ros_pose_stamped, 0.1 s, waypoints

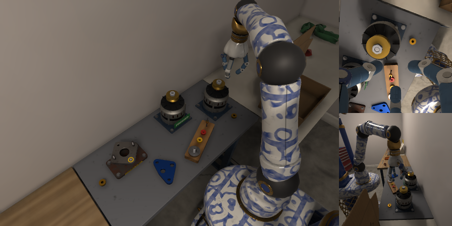R 413 -292 263, 0 -1 -100, -96 28 0, 44, tips 0 -30 147, 26 15 147, -26 15 147. Base. Camera 106 391 836, 45 -46 -77, -73 -69 -2
pose: {position: {x: 0.4130, y: -0.2922, z: 0.2631}, orientation: {x: 0.599, y: -0.801, z: 0.003, w: 0.001}}
gripper: {position: 0.0443}
thumb: {thumb_x: 0.0000, thumb_y: -0.0305, thumb_z: 0.1470}
index: {index_x: 0.0260, index_y: 0.0148, index_z: 0.1471}
middle: {middle_x: -0.0259, middle_y: 0.0152, middle_z: 0.1468}
base: {forward: 0.0000, left: 0.0000, turn_left: 0.000}

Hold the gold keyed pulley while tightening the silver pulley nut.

pose: {position: {x: 0.4097, y: -0.2911, z: 0.2654}, orientation: {x: 0.599, y: -0.801, z: 0.000, w: 0.002}}
gripper: {position: 0.0480}
thumb: {thumb_x: 0.0000, thumb_y: -0.0319, thumb_z: 0.1469}
index: {index_x: 0.0280, index_y: 0.0158, index_z: 0.1473}
middle: {middle_x: -0.0279, middle_y: 0.0165, middle_z: 0.1469}
base: {forward: 0.0004, left: 0.0002, turn_left: 0.000}
